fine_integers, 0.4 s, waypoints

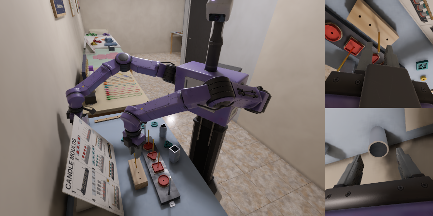R 594 -493 118, 14 -9 -99, 57 82 0, 67. L 503 -90 142, -1 0 -100, 7 -100 0, 27. Base. Camera 826 343 718, -65 -55 -52, -66 75 3
59440,-49269,11817,8864,28448,-727,6735,50262,-9036,14190,31360,1112,-85,2700,0,0,0

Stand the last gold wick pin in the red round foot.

59431,-49257,11826,8866,28448,-726,6735,50273,-9029,13836,31348,1109,-65,2700,-2,1,-2
